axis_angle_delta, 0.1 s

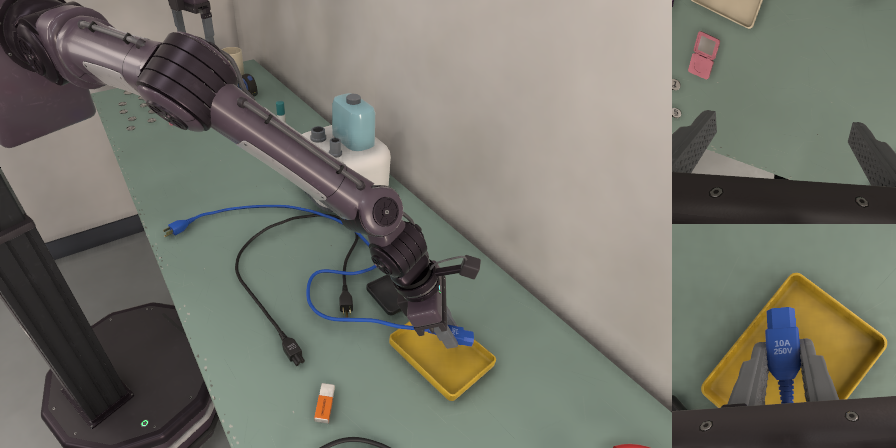R 281 -834 53, 25 -41 -88, -86 -52 0, 25. L 505 82 293, 0 0 -100, 0 -100 0, 110. Base. Camera -208 -1006 706, 58 50 -65, 65 -76 -1

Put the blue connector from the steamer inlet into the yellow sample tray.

right position: -0.1 0.0 -1.6; gripper: 0.0
left position: 0.0 0.0 0.0
base: 0.0 0.0 0.0
